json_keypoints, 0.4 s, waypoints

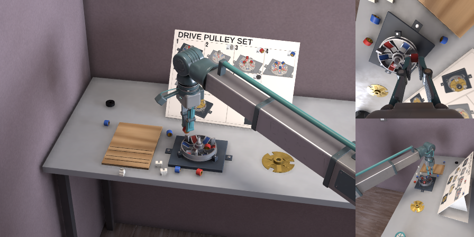R 736 -505 93, 0 0 -100, 62 -79 1, 14. Base. Camera 457 972 1185, 17 -80 -58, -98 -20 0
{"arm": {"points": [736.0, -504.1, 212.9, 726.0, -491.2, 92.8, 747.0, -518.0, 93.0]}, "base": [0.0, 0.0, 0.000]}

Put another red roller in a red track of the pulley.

{"arm": {"points": [706.9, -456.5, 204.7, 698.1, -451.7, 84.7, 715.6, -461.3, 84.7]}, "base": [-0.1, 0.0, 0.000]}
